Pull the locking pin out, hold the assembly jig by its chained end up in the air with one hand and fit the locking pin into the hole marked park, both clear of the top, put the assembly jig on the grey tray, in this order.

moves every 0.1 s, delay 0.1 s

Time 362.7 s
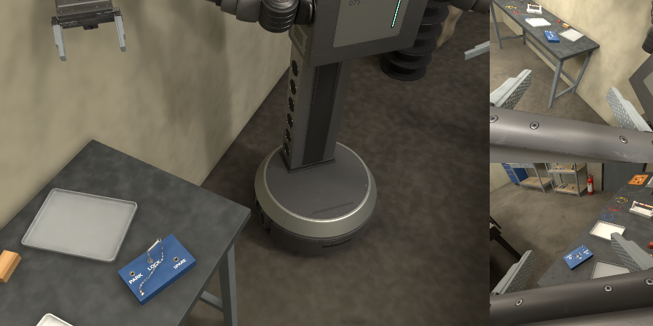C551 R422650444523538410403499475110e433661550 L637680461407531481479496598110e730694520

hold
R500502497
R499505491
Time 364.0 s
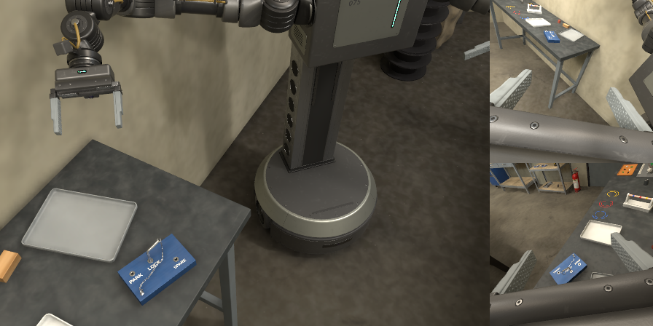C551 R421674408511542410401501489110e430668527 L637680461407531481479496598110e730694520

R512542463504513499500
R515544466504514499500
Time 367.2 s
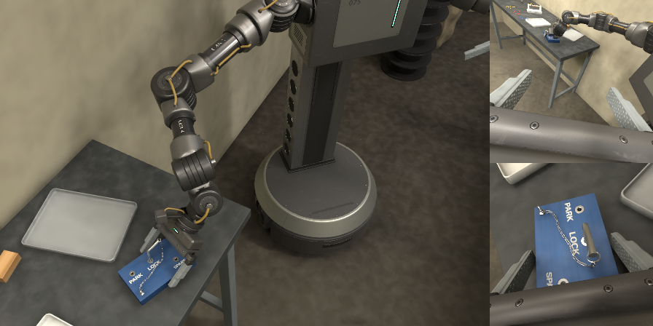C551 R445761378444567452435500576110e456698467 L637680461407531481479496598110e730694520

R501500500
R500500501500500500460
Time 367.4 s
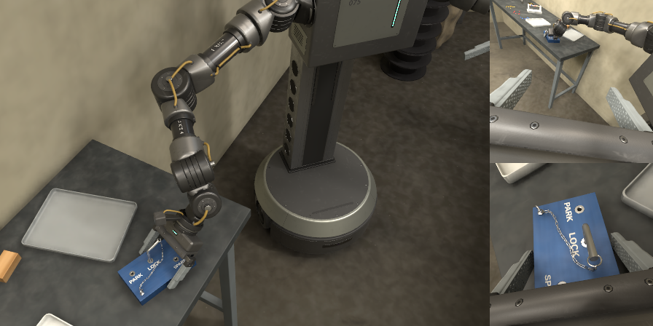C551 R445762378444567452435500576110e456699467 L637680461407531481479496598110e730694520

R500500500500500500460
R500500500500500500460
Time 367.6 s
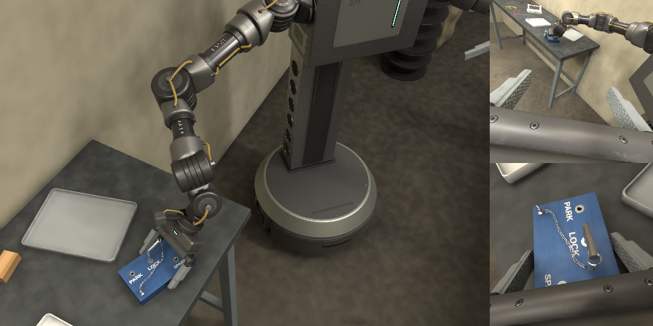C551 R445762378444567452435500576108e456699467 L637680461407531481479496598110e730694520

R500500500500500500460
R500500500500500500490
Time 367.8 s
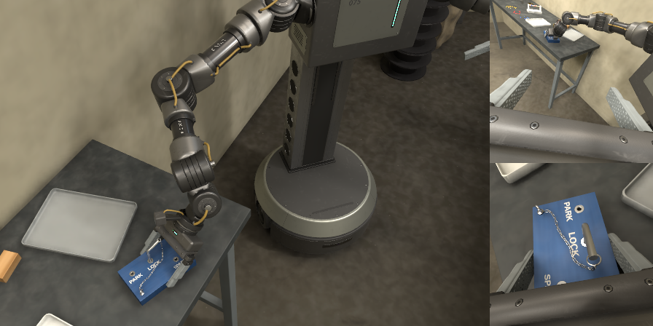C551 R444762378444567452435500576100e456699467 L637680461407531481479496598110e730694520

R500500500500500500490
R500500500500500500490
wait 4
R501493500
R502485500
R510471499498498500500
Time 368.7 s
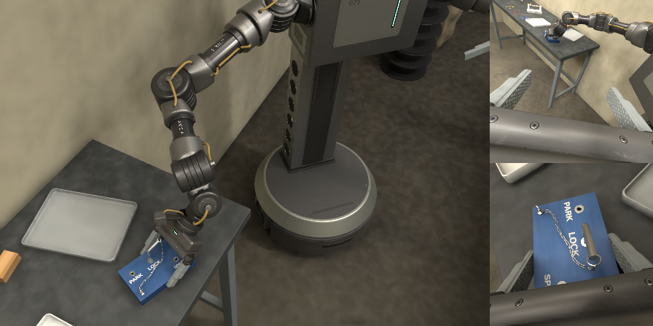C551 R445762378444568452435500576100e456699467 L637680461407531481479496598110e730694520

R521460498495494500500
R539460498492489499500
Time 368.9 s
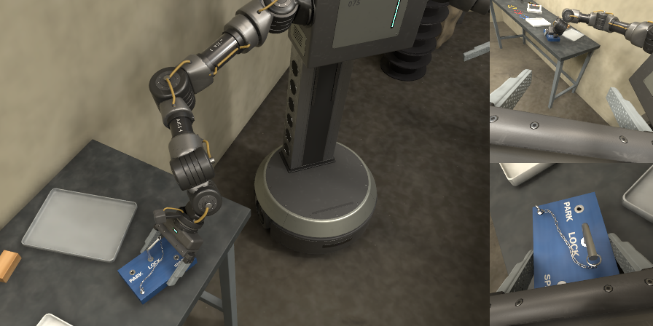C551 R446757377445567451434501575100e456697467 L637680460407531481479496598110e730694520

R552470497490486499500
R560482496488484498500
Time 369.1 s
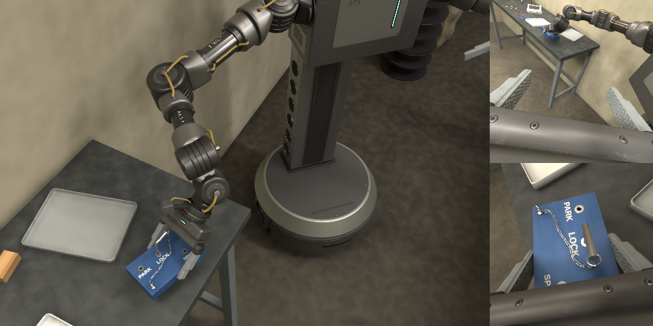C551 R454750377450565443428505569100e454695469 L637680461407531481479496598110e730694520

R562487495488483498500
R562487496488482498500 L501500500500501499500
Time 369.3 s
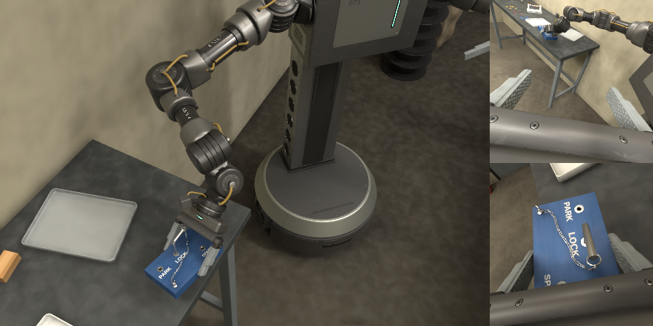C551 R466748375457561433421511560100e453695470 L637680460407531481479496598110e730694520

R563485496488482498500 L501500500500501498500
R563485497488482498500e498501502 L501502497499502496500
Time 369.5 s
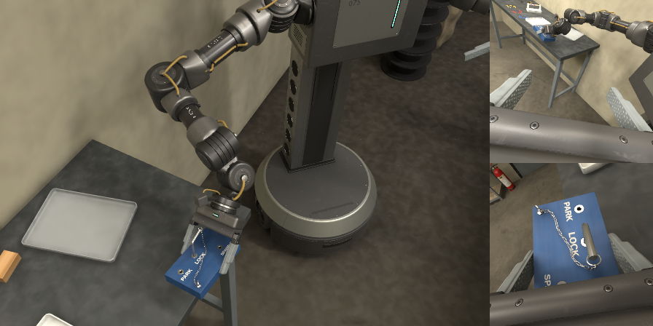C551 R477747374466557425415515550100e453696471 L637680460407532482479496598110e730693520

R563485498488482497500e500502501 L501504494499504495500
R564485500487482497500e501504500 L501505491499506493500
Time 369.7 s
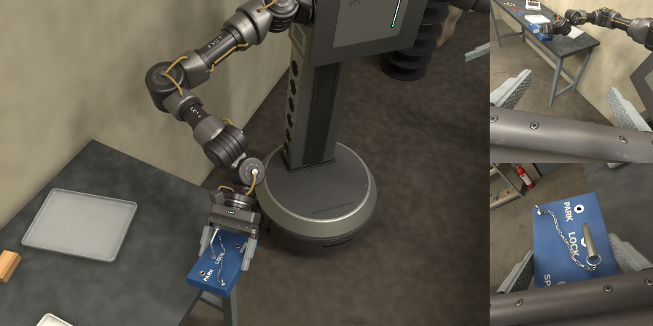C551 R489745373476551418410519538100e452697471 L637681459408534483480497598110e730692518

R564486503487482497500e503508499 L501505489499507491500
R563486507487482498500e505509497 L501505489499506490500
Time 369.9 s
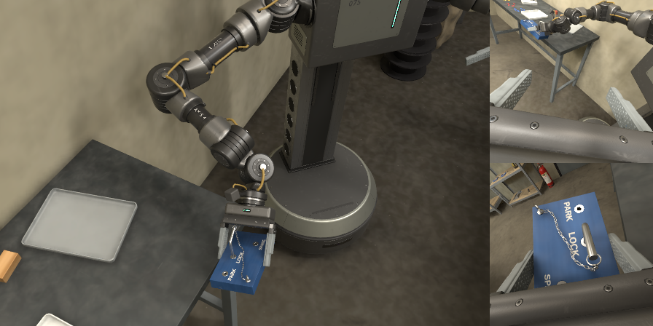C551 R501743372487545412406523526100e453698471 L637682457409538487485498599110e728690515

R561484511488482497500e508510495 L501505489499506490500
R562484514488482497500e510513494 L502505489499507490500e488470483
